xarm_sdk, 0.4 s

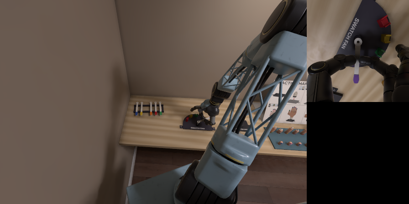R 457 -337 52, 4 9 -100, 100 6 5, 5, tips 0 -16 158, 30 100 173, 0 12 160, -30 100 173. Camera 15 177 868, 64 -22 -74, -32 -95 0
arm.set_servo_cartesian([457.0, -337.4, 51.8, 177.3, -4.9, 93.7])
arm.set_gripper_position(25)
arm.move_thumb(0.0, -16.1, 157.9)
arm.move_index(30.3, 100.2, 173.2)
arm.move_middle(0.0, 11.8, 160.3)
arm.move_ring(-30.3, 99.8, 173.4)

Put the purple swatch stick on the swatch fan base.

arm.set_servo_cartesian([457.0, -338.0, 41.6, 177.3, -4.9, 93.6])
arm.set_gripper_position(0)
arm.move_thumb(0.0, -12.5, 155.8)
arm.move_index(30.3, 99.9, 173.4)
arm.move_middle(0.0, 7.6, 157.0)
arm.move_ring(-30.3, 99.9, 173.3)
